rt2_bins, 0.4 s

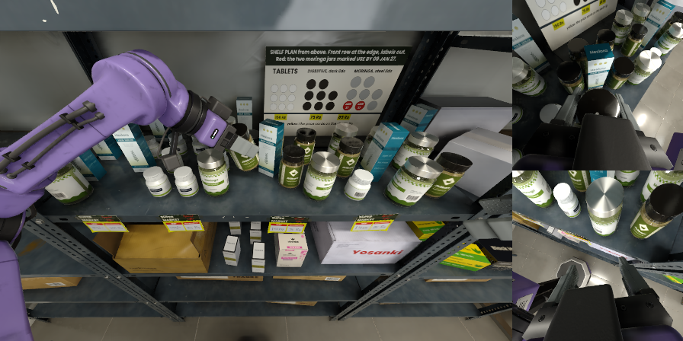R 308 -395 1303, 45 29 -85, 53 -85 0, 76. L 471 28 1351, 43 -61 -66, -83 -55 -4, 59. Base. Head 0 40. Camera 135 0 1552, 77 0 -64, 0 -100 0

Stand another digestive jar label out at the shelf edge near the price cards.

0 155 110 144 135 125 33 48 93 118 96 166 155 81 110 128 128 128 128 128
